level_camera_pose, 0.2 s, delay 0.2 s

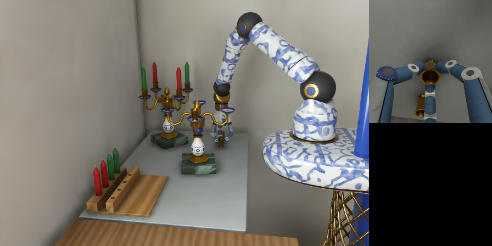R 153 562 1474, -1 100 0, -89 -1 45, 21, tips 0 -19 145, 16 9 145, -17 9 146. Base. Camera 1395, -1 30 95, 100 3 0
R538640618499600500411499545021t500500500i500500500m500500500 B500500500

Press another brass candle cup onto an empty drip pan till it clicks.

R539629620499600500407499537006t500527484i469482475m533482475
